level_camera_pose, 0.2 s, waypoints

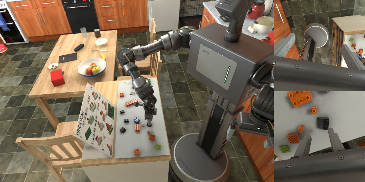R 5 1001 748, 0 100 0, 15 0 99, 41. L 343 617 354, 0 100 0, -95 0 30, 110. Base. Camera 1078, -6 69 72, 100 8 0
R501750437500600500515500599041 L586654338500600500405500530110 B500500500

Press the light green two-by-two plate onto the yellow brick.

R505750424500600500518501598041 L586654339
